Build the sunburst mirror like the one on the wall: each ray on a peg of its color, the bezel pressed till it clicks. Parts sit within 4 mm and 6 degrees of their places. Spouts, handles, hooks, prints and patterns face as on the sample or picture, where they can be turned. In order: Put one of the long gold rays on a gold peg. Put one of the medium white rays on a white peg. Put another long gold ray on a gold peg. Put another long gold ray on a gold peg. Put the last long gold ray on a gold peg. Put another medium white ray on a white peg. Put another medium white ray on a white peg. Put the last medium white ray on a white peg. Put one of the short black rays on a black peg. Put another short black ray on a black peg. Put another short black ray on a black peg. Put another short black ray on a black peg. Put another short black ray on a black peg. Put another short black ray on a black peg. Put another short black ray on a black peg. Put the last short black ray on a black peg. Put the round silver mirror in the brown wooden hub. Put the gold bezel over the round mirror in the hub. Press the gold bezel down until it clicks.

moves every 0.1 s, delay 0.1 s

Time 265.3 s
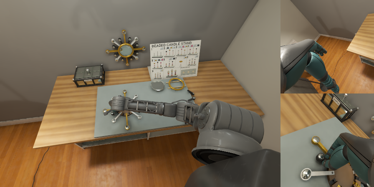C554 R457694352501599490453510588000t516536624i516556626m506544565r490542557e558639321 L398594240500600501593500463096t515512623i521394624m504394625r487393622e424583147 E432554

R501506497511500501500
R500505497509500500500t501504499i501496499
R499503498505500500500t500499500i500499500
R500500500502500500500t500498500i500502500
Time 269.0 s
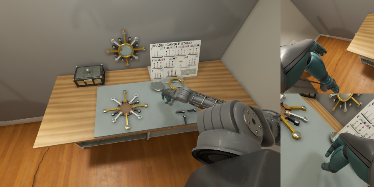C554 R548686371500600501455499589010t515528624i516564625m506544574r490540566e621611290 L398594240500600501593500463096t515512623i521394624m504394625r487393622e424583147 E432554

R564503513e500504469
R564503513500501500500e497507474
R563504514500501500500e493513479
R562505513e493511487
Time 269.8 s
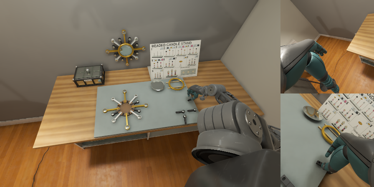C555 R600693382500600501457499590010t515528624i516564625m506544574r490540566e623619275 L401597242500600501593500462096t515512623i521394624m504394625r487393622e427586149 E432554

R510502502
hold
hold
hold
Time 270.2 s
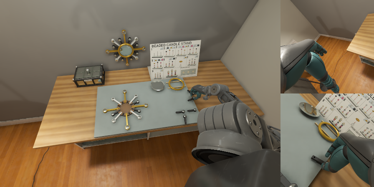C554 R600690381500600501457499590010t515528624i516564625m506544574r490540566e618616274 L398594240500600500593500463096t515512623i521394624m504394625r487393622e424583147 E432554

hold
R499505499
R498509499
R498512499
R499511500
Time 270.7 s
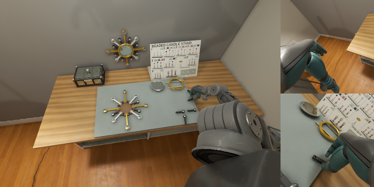C554 R599692381500600501457499590010t515528624i516564625m506544574r490540566e618617274 L398594240500600500593500463096t515512623i521394624m504394625r487393622e424583147 E432554

R500508500
R500506500t500506500i500497501
hold
Rt500505500i500495500
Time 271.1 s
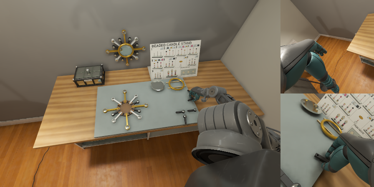C554 R599695381500600501457499590009t515530624i516564625m506544574r490540566e617619275 L398594240500600500593500463096t515512623i521394624m504394625r487393622e424583147 E432554

Rt500505500i500493500
Rt500505500i500494500
Rt500505500i501494500
Rt500504498i501495498
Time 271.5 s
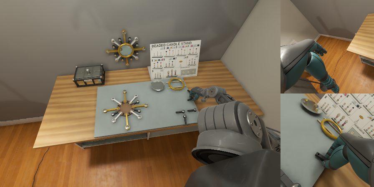C554 R599695381500600501457499590000t515536625i516558626m506543574r490540566e617619275 L398594240500600500593500463096t515512623i521394624m504394625r487393622e424583147 E432554

Rt501507497i502491496m501500497r500500497
R500500500
R500496500t501510497i501491497m500500497r500500497
R500490500t501509498i501492498m500500497r500500497
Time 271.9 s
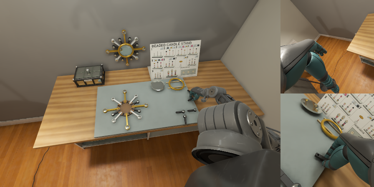C554 R599695381500600501457499590000t515536624i517556625m507544572r490540563e617619275 L398594240500600500593500463096t515512623i521394624m504394625r487393622e424583147 E432554

R500484500m500500497
R499481500m500500497r500500497
R493484501500498500500
R484489500500496500500i501491497m500500497r500501498
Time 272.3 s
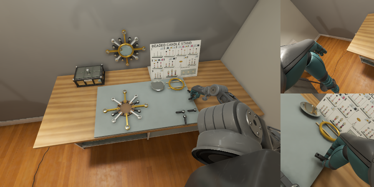C554 R599690381500600501457499590000t515536625i516557626m506544568r490540560e618616274 L398594240500600500593500463096t515512623i521394624m504394625r487393622e424583147 E432554

R468493500501493500500
R454494500502490500500
R442495500502488500500m500501499r500501499e487519505
R437495500502487500500e484523507
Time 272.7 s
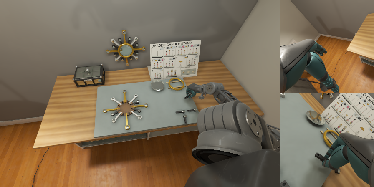C554 R588686381500600502449498586000t515536625i516557626m506544565r490541558e618616275 L398594240500600500593500463096t515512623i521394624m504394625r487393622e424583147 E432554

R434496500502487501500
R435496500503486501500
R435497500503486501500
R434498500503486501500
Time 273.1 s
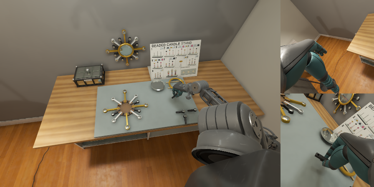C555 R566688383499600505435495576000t515536625i516557626m506545565r490542557e616627281 L401597242500600500593500462096t515512623i521394624m504394625r487393622e427586149 E432554

R434499500502486501500
R435500500502486501500
R435502500502486502500
R435503500502487502500
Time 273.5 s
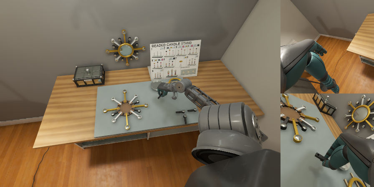C555 R539688383497600508421493561000t515536625i516557626m506545565r490542557e610632291 L401597242500600500593500462096t515512623i521394624m504394625r487393622e427586149 E432554

R435503500502487502500
R435503500503486501500
R435505499503486502500
R436506499502486502500
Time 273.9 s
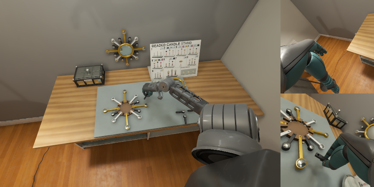C555 R513689383493599510411489545000t515536625i516557626m506545565r490542557e600637305 L401597242500600500593500462096t515512623i521394624m504394625r487393622e427586149 E432554

R443506499501488502500
R452506500501490501500
R466507500501493501500
R478507500501495501500
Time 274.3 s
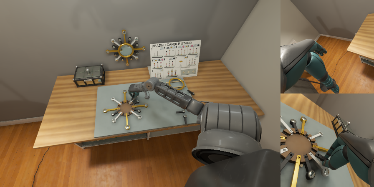C555 R490692383490599511405487529000t515536625i516557626m506545565r490542557e587639316 L401597242500600500593500462096t515512623i521394624m504394625r487393622e427586149 E432554

R490504500
Rt502509497
hold
hold
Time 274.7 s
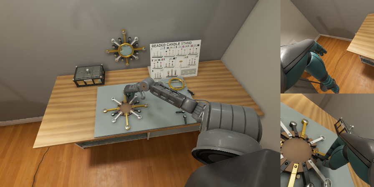C555 R484694383489599511404486524000t515536625i516557626m506545565r490542557e582639319 L401597242500600500593500462096t515512623i521394624m504394625r487393622e427586149 E432554

R499504499501500502500e498504494
R498508499502500504500
R499510499
R500507500
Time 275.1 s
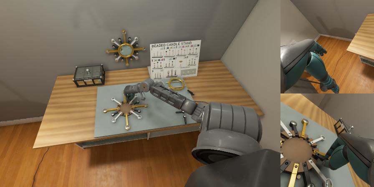C555 R483695383486598513404483524000t515536624i516557626m506545565r490542557e582641317 L401597242500600500593500462096t515512623i521394624m504394625r487393622e427586149 E432554

R501503500
R502502499
R501503500498501496500
R499504501496501493500
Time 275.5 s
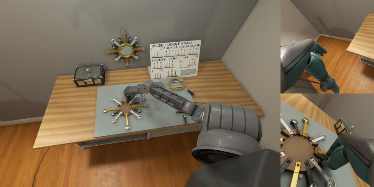C555 R483697383485598513405482524000t515536624i516557626m506545565r490542557e582641316 L401597242500600500593500462096t515512623i521394624m504394625r487393622e427586149 E432554

R496504503493500492500
R498506502492500492500t501507498i501493498
R499504502494500495500t500502499i500498499
Rt500499500i500501500
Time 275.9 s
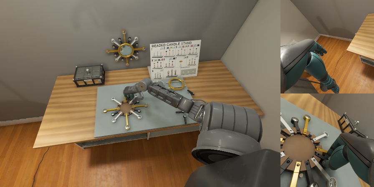C555 R483699384495600505404494526000t515536624i516557626m506545565r490542557e578640321 L401597242500600500593500462096t515512623i521394624m504394625r487393622e427586149 E432554

Rt501497500i500503500
Rt500495500i499505500
Rt500495500i499506499m500498503r500499504
Rt500498500i500504500m500499505r500499505
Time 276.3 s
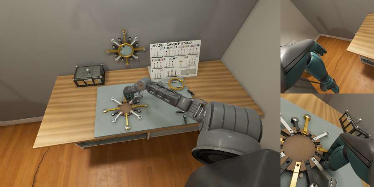C555 R483700384497600503404496526004t515533624i516560626m506545565r490542557e577640322 L401597242500600500593500462096t515512623i521394624m504394625r487393622e427586149 E432554

Ri500501500m500501504r500499506
Rm500501504r500499505
Rm500500502
Rm500500502
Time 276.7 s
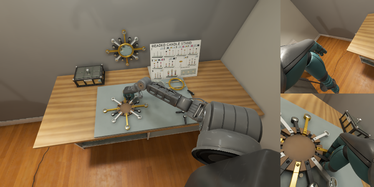C555 R483700384497600503404496526008t515531624i515563626m507544570r490540564e577640321 L401597242500600500593500462096t515512623i521394624m504394625r487393622e427586149 E432554

Rm500500502
hold
Rm500500502
R500497500
R500492500
R500485500
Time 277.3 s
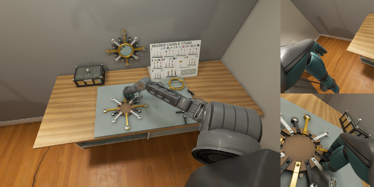C555 R483700383497600503404496526008t515531624i515563626m507544574r490540566e577640322 L401597242500600500593500462096t515512623i521394624m504394625r487393622e427586149 E432554

R500481500
R504482499500498500500t500498500i500502500
R511488498500495500500
R524494496500489500500
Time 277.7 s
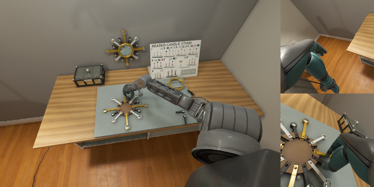C555 R484693383497600503403496525008t515530624i515563626m507544574r490540566e579638323 L401597242500600501593500462096t515512623i521394624m504394625r487393622e427586149 E432554

R538497492500482499500
R551498490500476499500e532485497
R559498488499472499500
R563499487499470500500
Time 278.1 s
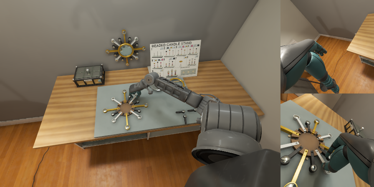C555 R497691380497600503400497503010t515529624i515564626m507544574r490540566e589633323 L401597242500600501593500462096t515512623i521394624m504394625r487393622e427586149 E432554

R564498487500469499500
R564499487500468499500
R564499487499468499500
R564500486499469499500
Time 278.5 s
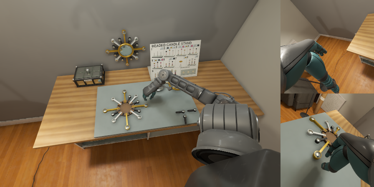C554 R518686373497600501408498461010t515529624i515564626m507544574r490540566e597623319 L398594240500600501593500463096t515512623i521394624m504394625r487393622e424583147 E432554

R565501486500469499500
R564502486500469498500
R564502487500469498500
R564503487500469498500
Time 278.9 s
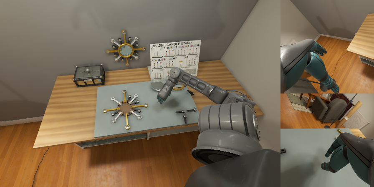C554 R544686367497600500433498426010t515529624i515564626m507544574r490540566e605616317 L398594240500600501593500463096t515512623i521394624m504394625r487393622e424583147 E432554

R565503486500468499500
R565504486500468499500
R565504486501469499500
R561505487501471498500e515487487
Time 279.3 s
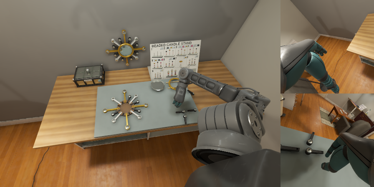C554 R569687362498600499471499404010t515529624i515564626m507544574r490540566e612608314 L398594240500600501593500463096t515512623i521394624m504394625r487393622e424583147 E432554

R553504488500474498500e513490486
R540504490500480499500
R527505494500486499500
R516504497500492500500
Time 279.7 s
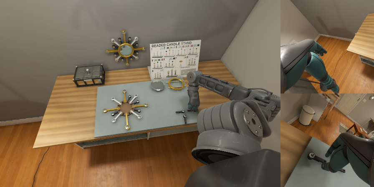C555 R595692358499600499507499400010t515529624i515564626m507544574r490540566e622607311 L401597242500600501593500462096t515512623i521394624m504394625r487393622e427586149 E432554

hold
hold
hold
hold
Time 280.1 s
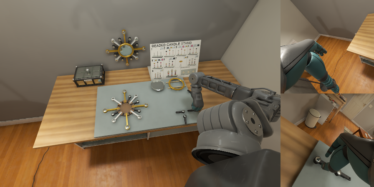C555 R599693358499600499514499401010t515529624i515564626m507544574r490540566e623606310 L401597242500600500593500462096t515512623i521394624m504394625r487393622e427586149 E432554

R499506500
R499511500500501500500
R499513499
R500511500
R500509500
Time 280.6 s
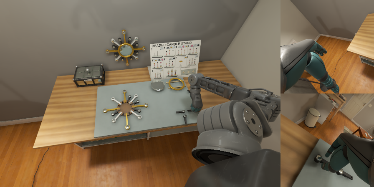C555 R599696358499600499513499401010t515529624i515564626m507544574r490540566e622607311 L401597242500600500593500462096t515512623i521394624m504394625r487393622e427586149 E432554

R500506500t500506500i500494500
R500503500
Rt500505500i501494500
Rt500505500i501494500
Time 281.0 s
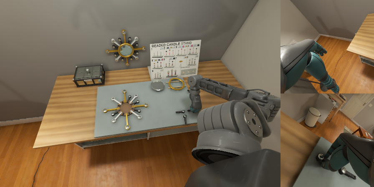C555 R599699358499600499513499401004t515533625i515560626m507544574r490540566e621609311 L401597242500600500593500462096t515512623i521394624m504394625r487393622e427586149 E432554

Rt500505500i501494500
Rt500502499i500497499
Rt500506498i501493497m500499499r500500499
Rt500507497i501492496m500500497r500500497
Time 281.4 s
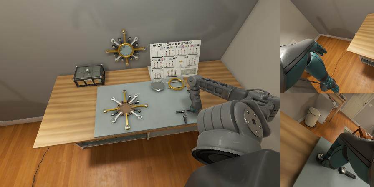C555 R598699358499600499513499401000t515535625i516557627m507544574r490540566e621609311 L401597242500600500593500462096t515512623i521394624m504394625r487393622e427586149 E432554

Rt500509497i501491497m500500497
R500495500t501508498m500500497r500500497
R500490500m500500497r500500497
R500484500m500500497
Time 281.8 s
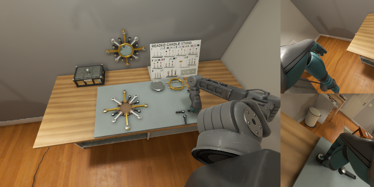C555 R598698358499600499513499401000t515536624i516556626m507544571r490540562e621608311 L401597242500600500593500462096t515512623i521394624m504394625r487393622e427586149 E432554

R499481500m500500497r500500497
R492484499501503500500
R483489498501506499500m500500497r500501498
R467493496501510499500
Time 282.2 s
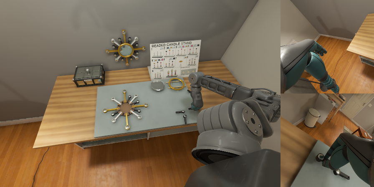C555 R597692358500600500511500401000t515535625i516556626m507544567r490540559e623606309 L401597242500600501593500462096t515512623i521394624m504394625r487393622e427586149 E432554

R452494495501514500500
R441494493501518500500i501492498r500502499
R435495492502521499500
R433496492502522499500
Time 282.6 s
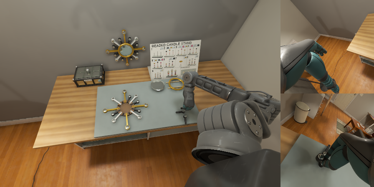C555 R580689356501600502493502400000t515536625i516556626m507544565r490542558e620611309 L401597242500600500593500462096t515512623i521394624m504394625r487393622e427586149 E432554

R432497492502522499500e484519506
R432498492501521499500
R432499493501521499500
R432500492501522499500
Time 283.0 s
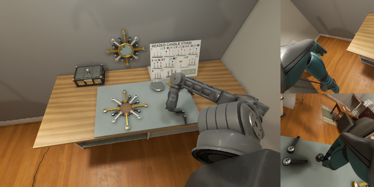C555 R553688353504600504464505407000t515536625i516556626m507544565r490543557e614619312 L401597242500600500593500462096t515512623i521394624m504394625r487393622e427586149 E432554

R433501492501522498500
R432502492501521498500
R432504493501521498500
R432505492501521498500
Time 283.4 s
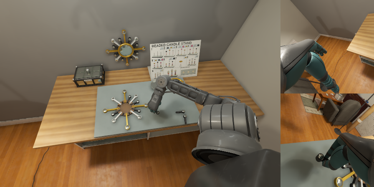C554 R522685348509600504439508421000t515536625i516556626m507544565r490543557e600624315 L398594240500600500593500463096t515512623i521394624m504394625r487393622e424583147 E432554

R434506492501521498500
R440506493501519499500
R450507494501516499500
R465507496500512499500
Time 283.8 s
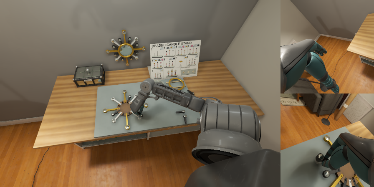C554 R496687345513599502419512442000t515536625i516556626m507544565r490543557e585632319 L398594240500600500593500463096t515512623i521394624m504394625r487393622e424583147 E432554

R477507498500508500500
R489505499
hold
R501501500500500500500
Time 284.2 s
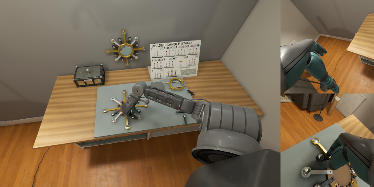C554 R485690344514599501413512453000t515536625i516556626m507544565r490543557e578635319 L398594240500600500593500463096t515512623i521394624m504394625r487393622e424583147 E432554

hold
hold
hold
R500505501499500501500
R499509501499500502500
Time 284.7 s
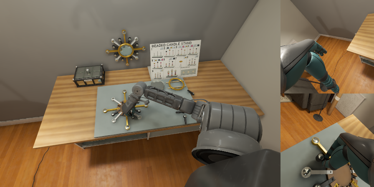C554 R485690344514599501413512453000t515536625i516556626m507544565r490543557e578635319 L398594240500600500593500463096t515512623i521394624m504394625r487393622e424583147 E432554

R499510501499500502500
R499507500
R499504500
R498502499500500501500
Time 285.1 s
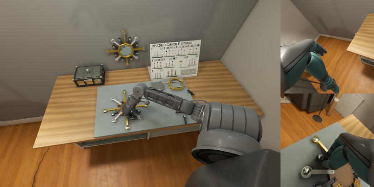C554 R485694345511599500413510452000t515536625i516556626m507544565r490543557e577636318 L398594240500600500593500463096t515512623i521394624m504394625r487393622e424583147 E432554

R499502499499500504500
R502504500498500507500
R504506501499500510500
R504506501500501511500t501506498i501494498
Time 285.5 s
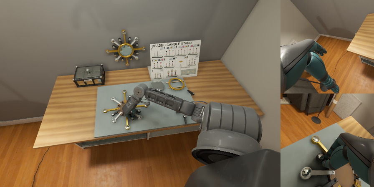C554 R485695344507600498412505452000t515536625i516556626m507544565r490543557e578637316 L398594240500600500593500463096t515512623i521394624m504394625r487393622e424583147 E432554

Rt500502499i500498499
R501502500500500503500t500499500i500501500
Rt501497500i500503500
Rt500495500i499505500
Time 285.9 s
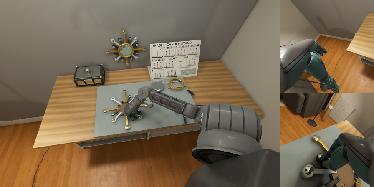C554 R485696344496600498412496453001t515535624i516557626m507544565r490543557e581638312 L398594240500600501593500463096t515512623i521394624m504394625r487393622e424583147 E432554

Rt500493500i499507499m500499503r500498504
R500500500i499504499m500498504r500498506
Rt500494500m499500507r500498506
Rr500499505
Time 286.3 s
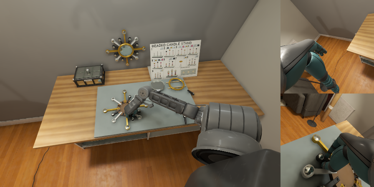C554 R485696344496600498412496453008t515530624i515563625m507543568r490541561e581638312 L398594240500600500593500463096t515512623i521394624m504394625r487393622e424583147 E432554

Ri500499500
Rm500500502
Rt500500501m500500502
hold
